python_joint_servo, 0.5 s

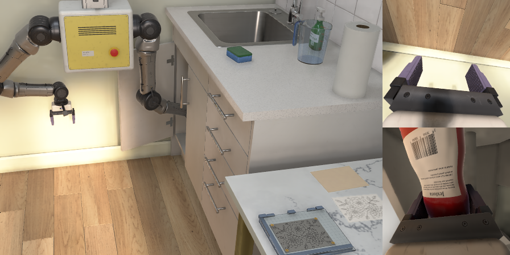R joints 3 -4 68 69 -73 -92 116, 27 -531 154, -92 -20 -32, 22 -98 -1, 76. L joints 12 48 -77 123 22 -79 76, 191 191 215, 0 0 -100, 0 100 0, 94. Torso joints 56. Base. Camera -2044 88 1408, 84 -22 -49, -23 -97 4
right.servo_j([0.050, -0.068, 1.191, 1.196, -1.268, -1.610, 2.019])
right.gripper.move(0.076)
left.servo_j([0.215, 0.836, -1.351, 2.150, 0.383, -1.375, 1.335])
left.gripper.move(0.094)
torso.move(0.056)
base.move(0.000, 0.000, 0.000)

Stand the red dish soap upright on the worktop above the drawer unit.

right.servo_j([0.054, -0.070, 1.177, 1.202, -1.275, -1.603, 2.014])
right.gripper.move(0.072)
left.servo_j([0.215, 0.835, -1.351, 2.149, 0.382, -1.375, 1.335])
